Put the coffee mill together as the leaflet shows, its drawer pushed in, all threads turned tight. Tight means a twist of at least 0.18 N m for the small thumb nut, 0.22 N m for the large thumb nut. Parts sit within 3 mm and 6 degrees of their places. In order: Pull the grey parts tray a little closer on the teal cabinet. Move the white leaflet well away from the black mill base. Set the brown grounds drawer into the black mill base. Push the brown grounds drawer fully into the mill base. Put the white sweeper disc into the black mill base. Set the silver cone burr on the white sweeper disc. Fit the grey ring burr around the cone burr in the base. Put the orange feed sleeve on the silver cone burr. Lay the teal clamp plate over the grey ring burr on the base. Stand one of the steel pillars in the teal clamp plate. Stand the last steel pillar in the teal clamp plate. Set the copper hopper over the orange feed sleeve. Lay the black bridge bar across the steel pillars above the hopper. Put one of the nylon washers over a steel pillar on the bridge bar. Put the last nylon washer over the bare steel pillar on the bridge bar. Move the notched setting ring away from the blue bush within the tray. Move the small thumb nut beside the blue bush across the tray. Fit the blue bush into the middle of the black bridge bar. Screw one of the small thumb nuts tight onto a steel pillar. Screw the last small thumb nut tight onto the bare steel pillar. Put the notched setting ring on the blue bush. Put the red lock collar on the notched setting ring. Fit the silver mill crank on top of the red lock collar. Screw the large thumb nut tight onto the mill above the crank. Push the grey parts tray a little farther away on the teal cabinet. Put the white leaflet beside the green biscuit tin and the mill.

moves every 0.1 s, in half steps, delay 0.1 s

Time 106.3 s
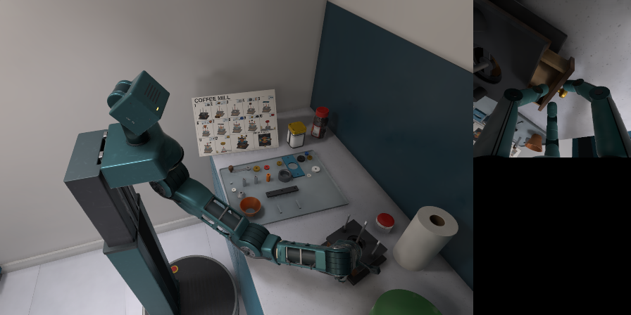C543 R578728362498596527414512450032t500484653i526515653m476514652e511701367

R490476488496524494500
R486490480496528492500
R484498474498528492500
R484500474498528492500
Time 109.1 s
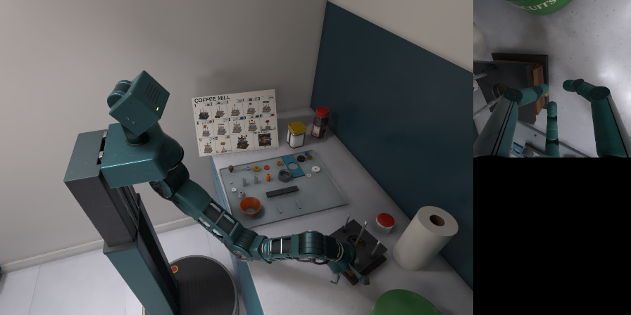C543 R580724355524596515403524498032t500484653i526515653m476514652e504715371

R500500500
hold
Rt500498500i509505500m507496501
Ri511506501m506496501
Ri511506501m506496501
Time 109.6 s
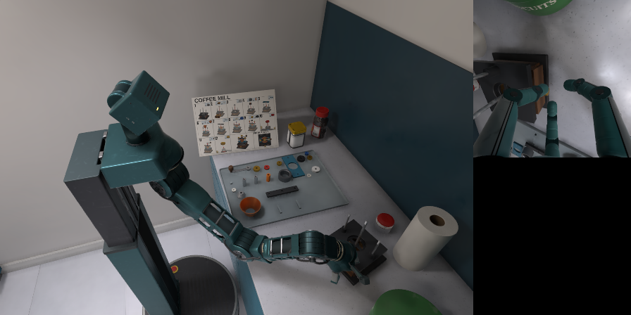C543 R580724355523596515403524498033t500483653i529517653m479512653e505714371

Ri511506500m507496500
Ri510506500m507496500
Ri510506499m508495499
Ri508504499
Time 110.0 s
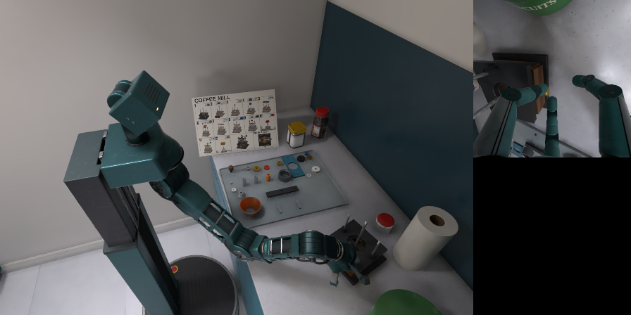C543 R580724355523596515403524498038t500482653i542524654m487508654e505714371

hold
hold
hold
R493488528498492498500
R483474560498482496500
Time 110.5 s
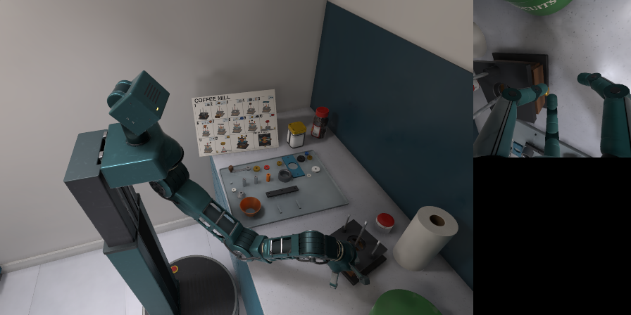C543 R580724355523596515403524498039t500482653i548528653m491505653e505714371

R482468584498474494500
R482470594498470494500
R486474600498468494500
R492478602498468494500
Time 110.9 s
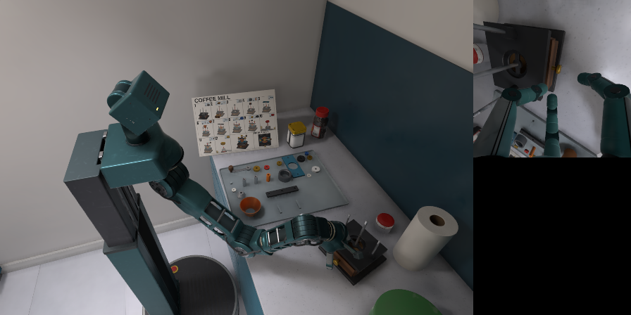C543 R576718372525595517406528481039t500482653i548528653m491505653e505717377

R498484604498468494500
R502488604498468494500
R508492604500468496500
R512496604500468496500
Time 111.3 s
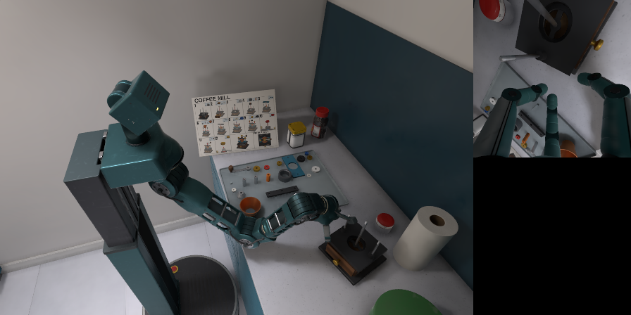C543 R575714394525595521415532458039t500482653i548528653m491505653e508718386

R516500604500468496500
R518504604500468496500
R518506604500470494500
R518508604500470494500
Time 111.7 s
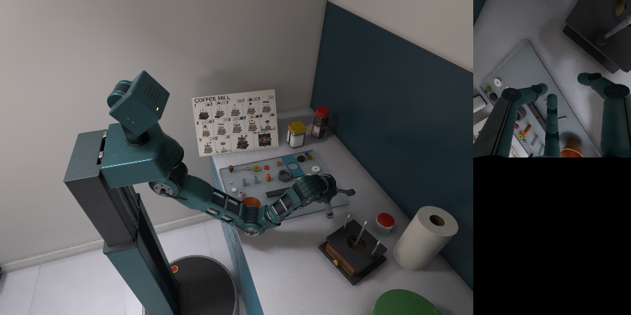C543 R578714417522594526428533439039t500482653i548528653m491505653e512716397

R520510602500470494500
R518512602500470494500
R516516602500470492500
R514518602500472490500
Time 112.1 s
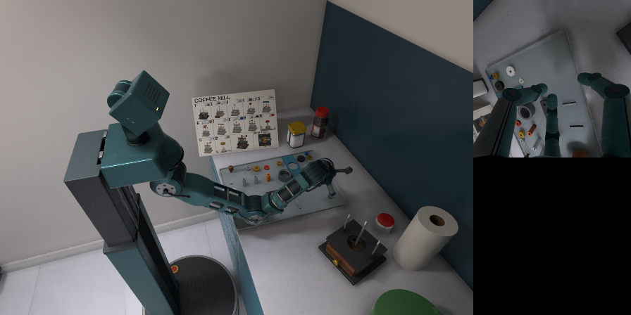C543 R582716440519594530446535424039t500482653i548528653m491505653e514714408

R508522602502474488500
R506526600504474488500
R504532598504474488500
R502536598504476486500
